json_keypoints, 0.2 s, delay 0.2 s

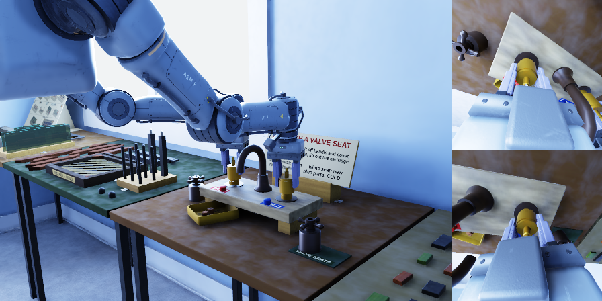R 643 -116 120, 3 0 -100, 35 -94 1, 41. L 642 96 121, 4 0 -100, 35 -94 1, 41. Base. Camera -298 -852 496, 67 70 -23, 72 -70 -4
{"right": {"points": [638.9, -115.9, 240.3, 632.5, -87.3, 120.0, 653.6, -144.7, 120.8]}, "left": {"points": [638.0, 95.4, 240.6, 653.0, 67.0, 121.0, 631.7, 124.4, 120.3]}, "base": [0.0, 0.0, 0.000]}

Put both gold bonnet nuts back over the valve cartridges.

{"right": {"points": [623.9, -115.3, 230.2, 629.2, -92.3, 109.8, 646.5, -139.3, 112.1]}, "left": {"points": [623.0, 94.8, 230.5, 645.8, 71.1, 112.4, 628.5, 118.0, 110.2]}, "base": [-0.1, -0.2, 0.000]}
